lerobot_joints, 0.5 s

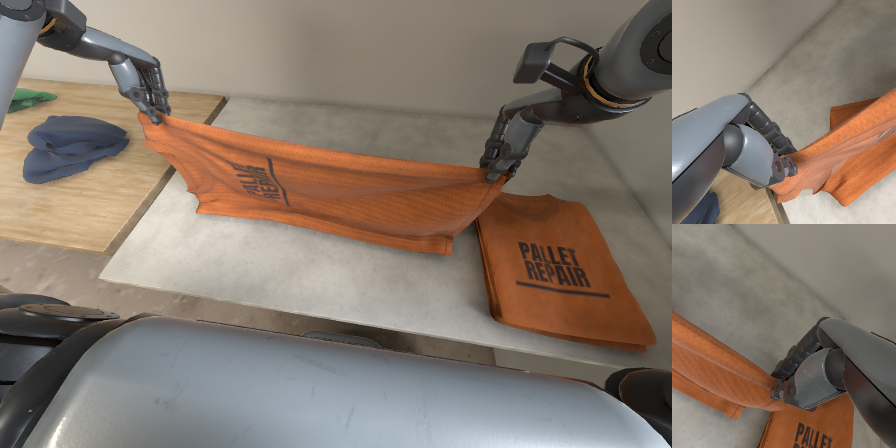R joints 49 85 -15 126 -93 99 -124, 410 -196 239, -17 2 -98, 98 -9 -17, 0, tips 16 36 124, 24 52 125, 6 53 125, -13 48 121. L joints 11 76 22 122 82 -100 25, 470 395 243, -16 1 -99, -98 10 16, 0, tips 16 -35 124, 24 -51 125, 6 -52 126, -13 -48 121. Torso joints 550. Base. Head 8 58. Camera 118 10 490, 53 7 -85, 14 -99 0
{"right_j1.pos": 48.7, "right_j2.pos": 85.2, "right_j3.pos": -14.8, "right_j4.pos": 125.9, "right_j5.pos": -92.8, "right_j6.pos": 99.3, "right_j7.pos": -124.1, "right_grip.pos": 0, "right_thumb_x.pos": 16.3, "right_thumb_y.pos": 35.7, "right_thumb_z.pos": 124.3, "right_index_x.pos": 23.9, "right_index_y.pos": 51.8, "right_index_z.pos": 125.3, "right_middle_x.pos": 5.6, "right_middle_y.pos": 52.6, "right_middle_z.pos": 125.1, "right_ring_x.pos": -12.6, "right_ring_y.pos": 48.0, "right_ring_z.pos": 121.1, "left_j1.pos": 11.4, "left_j2.pos": 76.3, "left_j3.pos": 21.6, "left_j4.pos": 121.6, "left_j5.pos": 82.5, "left_j6.pos": -99.8, "left_j7.pos": 24.6, "left_grip.pos": 0, "left_thumb_x.pos": 16.2, "left_thumb_y.pos": -35.3, "left_thumb_z.pos": 123.9, "left_index_x.pos": 23.8, "left_index_y.pos": -50.9, "left_index_z.pos": 125.1, "left_middle_x.pos": 5.6, "left_middle_y.pos": -51.7, "left_middle_z.pos": 125.6, "left_ring_x.pos": -12.6, "left_ring_y.pos": -48.1, "left_ring_z.pos": 121.3, "t1.pos": 550.0, "forward.pos": 0.0, "left.pos": 0.0, "turn_left.pos": 0.0, "pan.pos": 7.9, "tilt.pos": 57.9}

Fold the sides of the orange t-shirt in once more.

{"right_j1.pos": 48.4, "right_j2.pos": 83.4, "right_j3.pos": -17.7, "right_j4.pos": 124.0, "right_j5.pos": -95.3, "right_j6.pos": 98.1, "right_j7.pos": -125.3, "right_grip.pos": 0, "right_thumb_x.pos": 23.3, "right_thumb_y.pos": 78.6, "right_thumb_z.pos": 100.7, "right_index_x.pos": 21.9, "right_index_y.pos": 24.7, "right_index_z.pos": 111.3, "right_middle_x.pos": 5.6, "right_middle_y.pos": 39.0, "right_middle_z.pos": 117.4, "right_ring_x.pos": -13.2, "right_ring_y.pos": 48.6, "right_ring_z.pos": 121.0, "left_j1.pos": 13.7, "left_j2.pos": 77.1, "left_j3.pos": 16.0, "left_j4.pos": 119.6, "left_j5.pos": 81.3, "left_j6.pos": -97.7, "left_j7.pos": 24.5, "left_grip.pos": 0, "left_thumb_x.pos": 23.3, "left_thumb_y.pos": -77.2, "left_thumb_z.pos": 101.3, "left_index_x.pos": 21.9, "left_index_y.pos": -24.7, "left_index_z.pos": 111.3, "left_middle_x.pos": 5.6, "left_middle_y.pos": -36.9, "left_middle_z.pos": 117.5, "left_ring_x.pos": -12.2, "left_ring_y.pos": -48.5, "left_ring_z.pos": 121.3, "t1.pos": 550.0, "forward.pos": 0.0, "left.pos": 0.0, "turn_left.pos": 0.0, "pan.pos": 7.8, "tilt.pos": 57.9}
